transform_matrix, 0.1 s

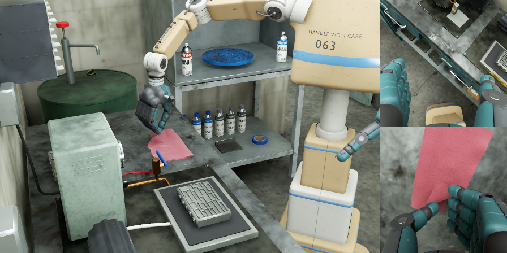R 255 -671 72, 2 -3 -100, 88 -47 3, 18, tips 0 -23 180, 43 20 183, 14 20 183, -14 20 183, -43 20 183. L 595 176 248, 53 -21 -82, -6 -98 21, 156, tips 0 97 180, 43 -93 183, 14 -93 183, -14 -93 183, -43 -93 183. Camera 1656 127 837, -82 -38 -44, -41 91 -2
right matrix: 0.473 0.881 0.021 0.255 0.881 -0.472 -0.031 -0.671 -0.018 0.033 -0.999 0.072; gripper: 0.018; thumb: 0.000 -0.023 0.180; index: 0.043 0.020 0.183; middle: 0.014 0.020 0.183; ring: -0.014 0.020 0.183; little: -0.043 0.020 0.183
left matrix: 0.844 -0.060 0.532 0.595 0.061 -0.976 -0.207 0.176 0.532 0.207 -0.821 0.248; gripper: 0.156; thumb: 0.000 0.097 0.180; index: 0.043 -0.093 0.183; middle: 0.014 -0.093 0.183; ring: -0.014 -0.093 0.183; little: -0.043 -0.093 0.183

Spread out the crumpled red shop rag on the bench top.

right matrix: 0.708 0.707 0.007 0.257 0.707 -0.707 -0.012 -0.657 -0.003 0.013 -1.000 0.069; thumb: 0.000 -0.024 0.180; index: 0.043 0.021 0.184; middle: 0.014 0.021 0.184; ring: -0.014 0.021 0.184; little: -0.043 0.021 0.184
left matrix: 0.844 -0.060 0.533 0.595 0.061 -0.976 -0.207 0.176 0.532 0.207 -0.821 0.248
